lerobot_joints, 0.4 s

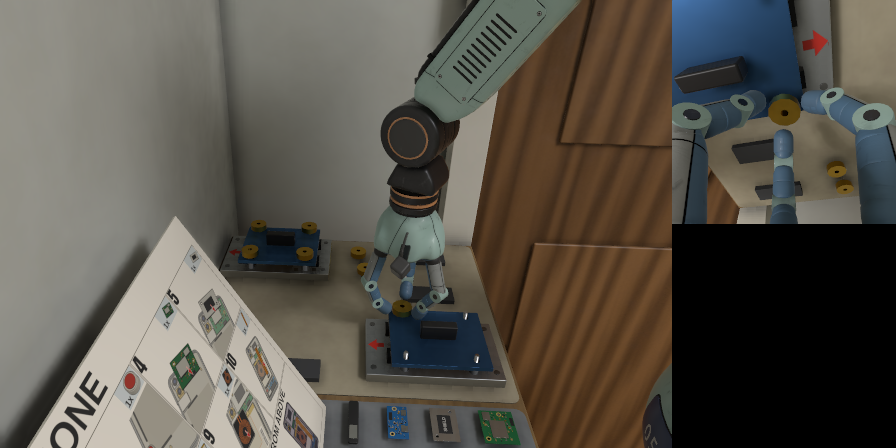R joints 23 22 118 6 34 13, 377 -168 59, 0 1 -100, 75 -66 -1, 34, tips 0 -25 147, 22 12 147, -22 12 147. Torso joints 278. Base. Camera 448 419 519, 4 -86 -50, -100 -5 2
{"j1.pos": 23.2, "j2.pos": 22.2, "j3.pos": 117.6, "j4.pos": 6.0, "j5.pos": 33.5, "j6.pos": 13.2, "grip.pos": 24, "thumb_x.pos": 0.0, "thumb_y.pos": -25.4, "thumb_z.pos": 147.0, "index_x.pos": 21.8, "index_y.pos": 12.1, "index_z.pos": 146.8, "middle_x.pos": -21.6, "middle_y.pos": 12.1, "middle_z.pos": 146.7, "t1.pos": 277.5, "forward.pos": 0.0, "left.pos": 0.0, "turn_left.pos": 0.0}

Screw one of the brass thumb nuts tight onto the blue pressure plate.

{"j1.pos": 23.1, "j2.pos": 22.2, "j3.pos": 117.6, "j4.pos": 5.3, "j5.pos": 33.5, "j6.pos": -38.6, "grip.pos": 24, "thumb_x.pos": 0.0, "thumb_y.pos": -25.0, "thumb_z.pos": 146.4, "index_x.pos": 21.3, "index_y.pos": 11.9, "index_z.pos": 146.4, "middle_x.pos": -21.5, "middle_y.pos": 12.6, "middle_z.pos": 146.2, "t1.pos": 277.5, "forward.pos": -0.1, "left.pos": 0.0, "turn_left.pos": 0.0}
